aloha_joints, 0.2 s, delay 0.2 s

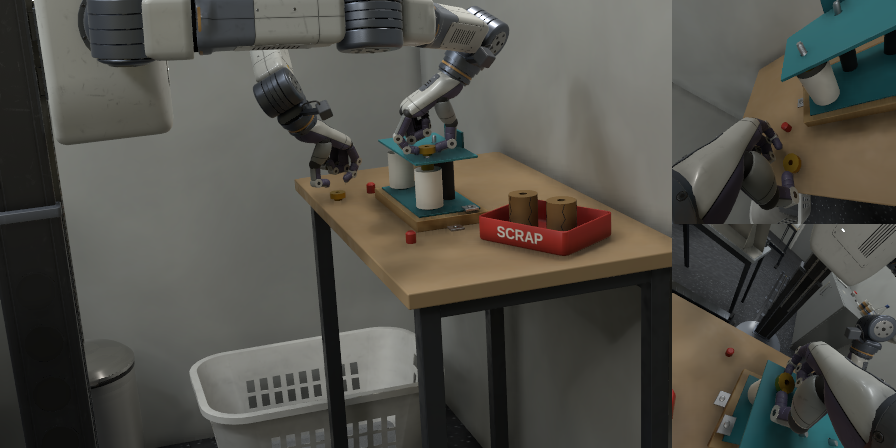R joints 87 7 -103 50 -55 102 51, 547 -50 117, 0 0 -100, -99 14 0, 13, tips 17 27 106, 18 66 108, 6 45 63, -10 43 56, -22 41 51. L joints 87 39 -124 127 34 -86 131, 438 177 26, 0 0 -100, -89 -46 0, 22, tips 16 -21 106, 17 -72 108, 6 -44 74, -10 -40 66, -21 -39 60. Torso joints 697. Base. Camera -4 -1795 540, 21 94 -28, 97 -24 -8
[1.516, 0.677, -2.166, 2.213, 0.589, -1.506, 2.286, 0.22, 0.016, -0.021, 0.106, 0.017, -0.072, 0.108, 0.006, -0.044, 0.074, -0.010, -0.040, 0.066, -0.021, -0.039, 0.060, 1.520, 0.123, -1.792, 0.875, -0.968, 1.783, 0.887, 0.13, 0.017, 0.027, 0.106, 0.018, 0.066, 0.108, 0.006, 0.045, 0.063, -0.010, 0.043, 0.056, -0.022, 0.041, 0.051, 0.697, 0.000, 0.000, 0.000]

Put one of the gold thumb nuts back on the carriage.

[1.513, 0.676, -2.167, 2.210, 0.587, -1.504, 2.286, 0.23, 0.016, -0.021, 0.106, 0.017, -0.072, 0.108, 0.006, -0.044, 0.075, -0.010, -0.040, 0.066, -0.021, -0.039, 0.060, 1.526, 0.437, -1.767, 1.257, -0.885, 1.210, 1.676, 0.00, 0.018, 0.032, 0.104, 0.019, 0.058, 0.105, 0.006, 0.045, 0.063, -0.010, 0.043, 0.056, -0.021, 0.041, 0.051, 0.698, 0.000, 0.000, 0.000]
